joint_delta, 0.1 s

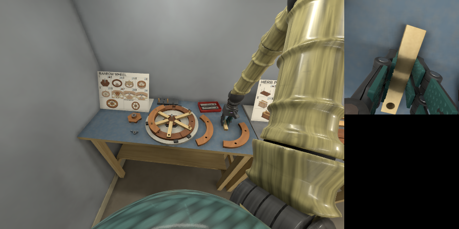R joints 144 32 -31 112 -11 -22 -2, 518 -634 7, 0 0 -100, 52 86 0, 23. Torso joints 649. Base. Head -24 43. Camera 126 -35 645, 67 -30 -68, -41 -91 0

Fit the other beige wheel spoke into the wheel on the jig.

R510494496503501493500478
